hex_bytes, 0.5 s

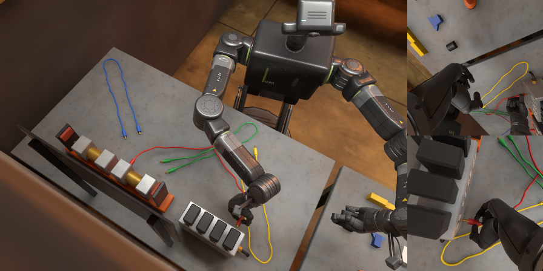R 152 1044 176, 17 80 -57, -63 54 56, 2, tips 16 34 106, 18 58 108, 6 45 62, -10 43 56, -22 42 50. L 413 921 169, -83 45 33, -47 -88 3, 15, tips 17 -26 107, 17 -68 108, 6 -43 74, -10 -40 66, -22 -39 60. Base. Camera 1943, 2 90 44, 100 -2 0

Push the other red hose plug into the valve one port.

8877E18348007D682CFFF80380D7FB8008008008008008008008008008008008007FB8027FF800800800D8D800800800800800800800800800800800800800800800800800800
